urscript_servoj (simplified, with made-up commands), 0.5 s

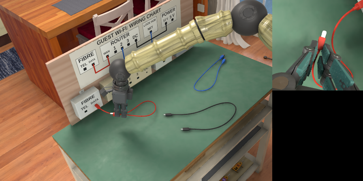R joints 116 -14 57 68 -51 -58 10, 750 374 99, 9 13 -99, 84 -54 0, 12. Torso joints 596. Camera -137 584 970, 73 -24 -64, -42 -90 -13
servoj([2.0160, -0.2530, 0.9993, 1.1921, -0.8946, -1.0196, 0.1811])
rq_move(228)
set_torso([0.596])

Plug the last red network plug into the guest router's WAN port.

servoj([2.0070, -0.2528, 0.9995, 1.1919, -0.9048, -1.0165, 0.1852])
rq_move(255)
set_torso([0.623])
